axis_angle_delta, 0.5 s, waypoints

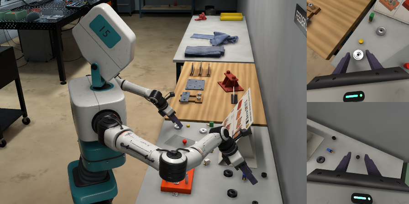R 592 -379 157, 55 -11 -82, -21 -98 0, 54. L 554 361 36, 55 11 -83, 19 -98 0, 63. Base. Camera -121 -1372 1059, 26 87 -43, 95 -31 -3

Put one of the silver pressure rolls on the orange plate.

left position: 0.5 0.1 -1.8; rotation: 0.08 -1.00 0.02 0.1
base: 0.1 0.0 0.0
